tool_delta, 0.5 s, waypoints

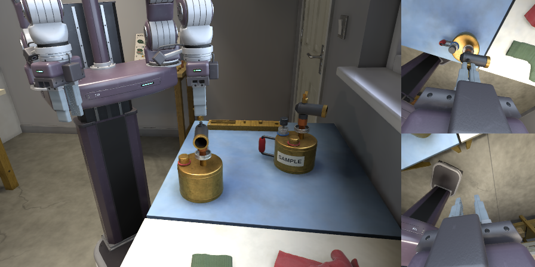R -311 213 605, 0 100 -1, -32 0 -95, 30. L -13 237 650, -1 100 0, -2 0 -100, 7. Base. Camera 486, -2 42 91, 100 5 0

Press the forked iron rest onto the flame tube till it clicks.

R500500500500500500500 L500500512501500501493 B500500500
